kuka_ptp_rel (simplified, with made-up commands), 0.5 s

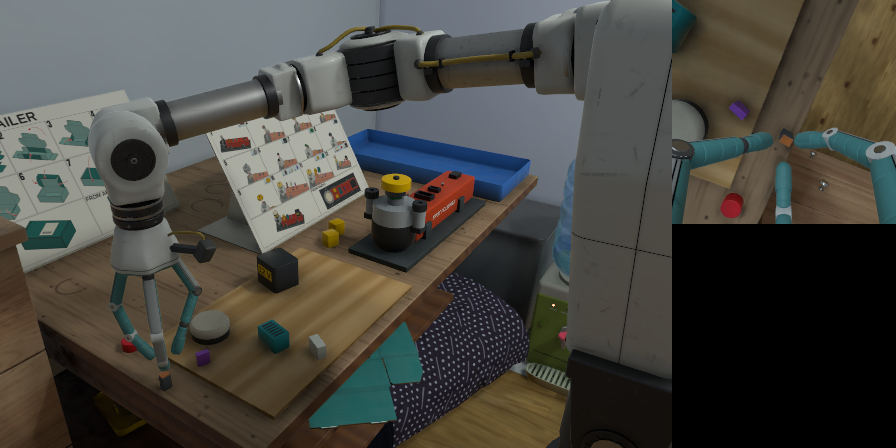R joints 83 6 -94 69 -97 82 160, 540 119 807, 0 0 -100, 10 99 0, 24, tips 0 -19 200, 16 9 200, -16 9 200. Torso joints 336. Base. Camera -3 468 1297, 53 -73 -44, -81 -59 0

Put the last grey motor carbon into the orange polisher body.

PTP_REL {A1 -0.12, A2 -0.06, A3 -0.06, A4 -0.12, A5 -0.07, A6 -0.13, A7 -0.04}
GRIP(23.9)
